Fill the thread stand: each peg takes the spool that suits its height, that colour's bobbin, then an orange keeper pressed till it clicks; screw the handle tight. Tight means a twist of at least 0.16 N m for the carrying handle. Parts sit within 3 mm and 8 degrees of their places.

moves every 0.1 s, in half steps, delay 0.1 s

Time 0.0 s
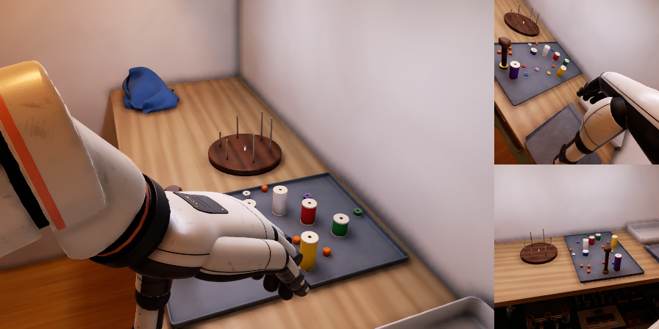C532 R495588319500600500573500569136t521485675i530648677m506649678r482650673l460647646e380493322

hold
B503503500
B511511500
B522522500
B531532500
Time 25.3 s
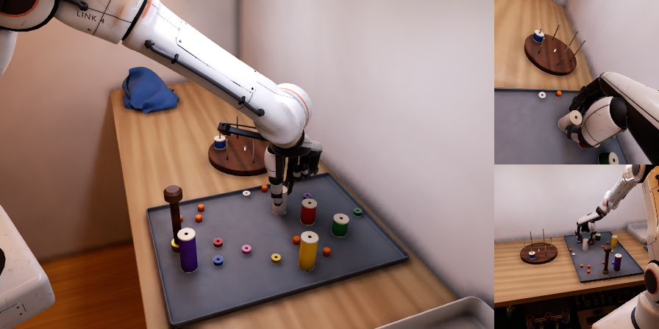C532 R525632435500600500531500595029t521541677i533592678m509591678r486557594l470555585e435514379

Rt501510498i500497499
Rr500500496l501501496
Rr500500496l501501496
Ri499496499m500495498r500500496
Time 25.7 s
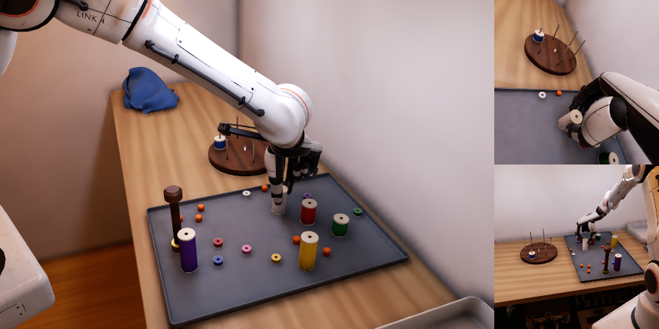C532 R525632435500600500531500595026t522544676i534592677m509590678r486557590l470556581e435514379

Rr500501496l500501497
Rr500501496l500501497
R498486499
R497464501t501508498m500495499r499501496l500501497
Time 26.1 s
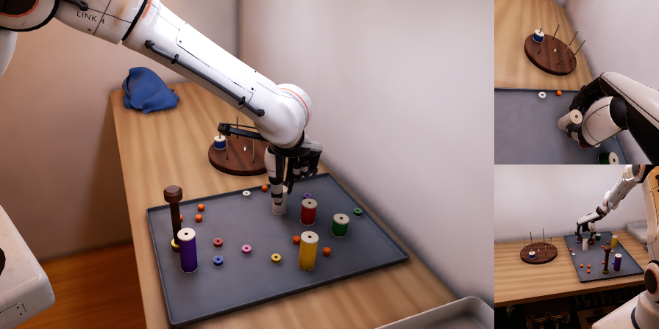C532 R525632435500600500531500595026t522544676i533592677m509590677r486558585l470557576e435514379

R495444513
R486432536
R480432555500498500500r500502498l500501498
R476440567t501509498m500494498
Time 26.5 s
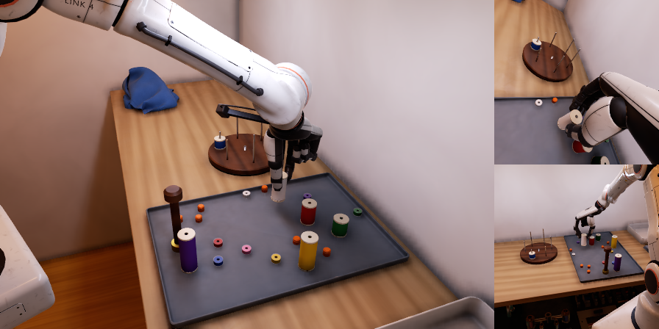C532 R524621439500600500531500595026t522544676i533592677m509590678r486558581l469558574e430511379

R474446575500498500500
R474450577500498500500r499502499
R474454577500496500500t501510497i500495499
R473458579
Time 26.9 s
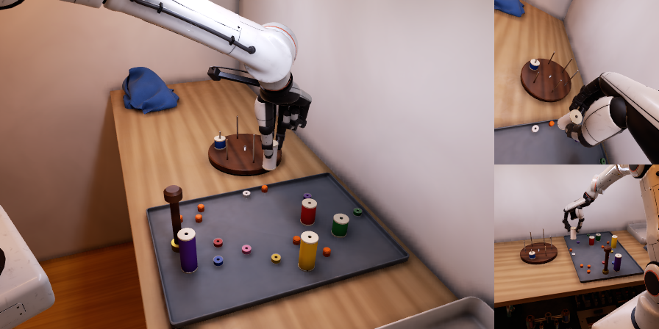C532 R519609455500600500529500596026t522544677i533592677m509590678r486560580l469559572e425509383

R472462581503496499500
R472464581t501510498
R473474576t501508498i499496499
R477486570502498501500i499497499m500495498
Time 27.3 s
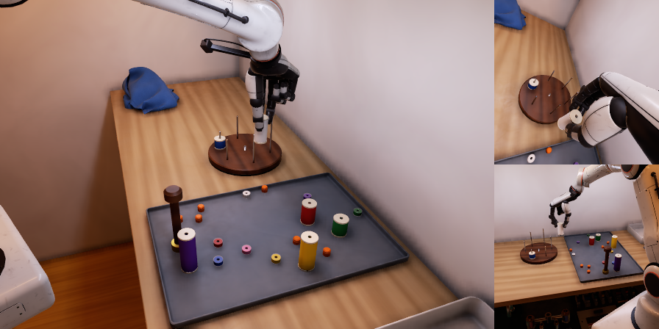C532 R514601472500600500527500596026t522544676i534592677m509590678r485561579l469559572e424510389

R483504550t501509498i499496499
R492518523t500508498i499497499
R496516502t500509498i499496499
Rt501511497m499494498
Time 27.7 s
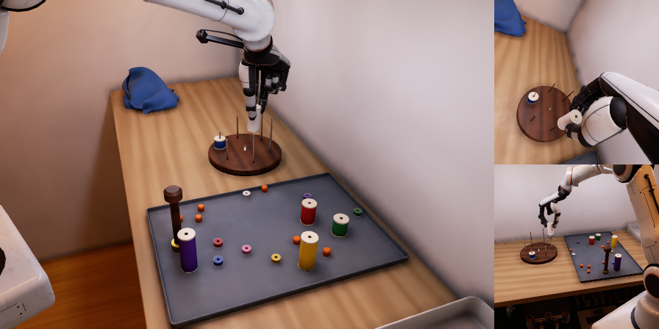C532 R510602484500600500526501597026t522543676i534592677m509590678r485561579l469559572e424512394

R499500497501500498500
hold
hold
Rt500507498m500495498
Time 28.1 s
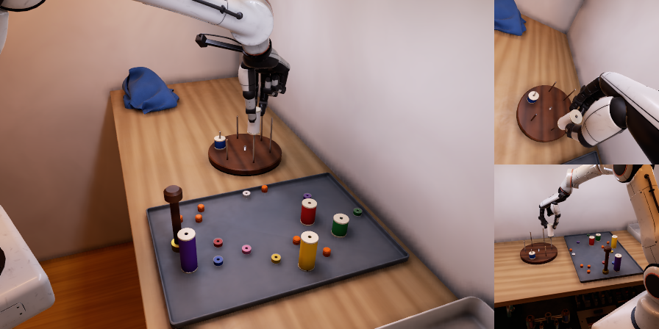C532 R510603484500600500526500597025t522544676i533592677m508589678r485561579l469559572e424512394

R499498497
R501500498
R501504498t500508498i500497499
R501506498
R499508497
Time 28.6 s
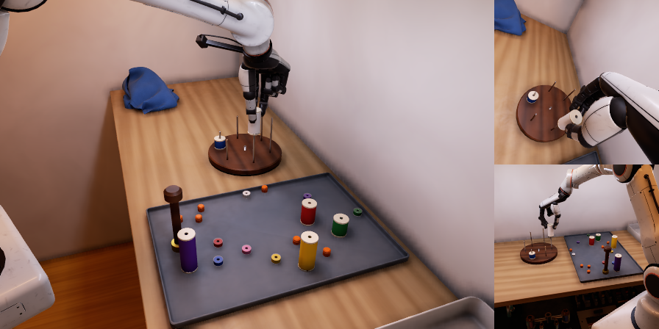C532 R511603484500600500526500597026t522543676i533592677m508589678r485561579l469559572e424512394

R498510499
R498508499
R498504499
hold
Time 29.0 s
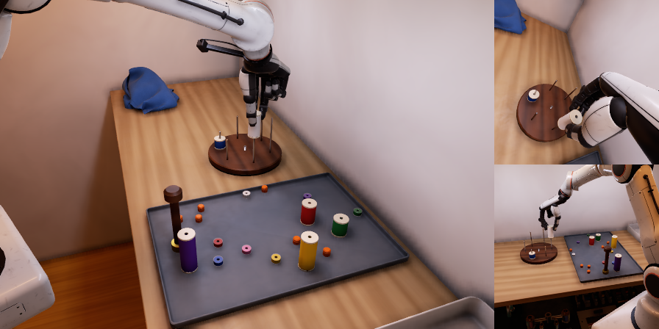C532 R511606484500600500526500597026t522543676i534592677m509589678r485561579l469559572e425513395

hold
hold
R499518497
R499542497
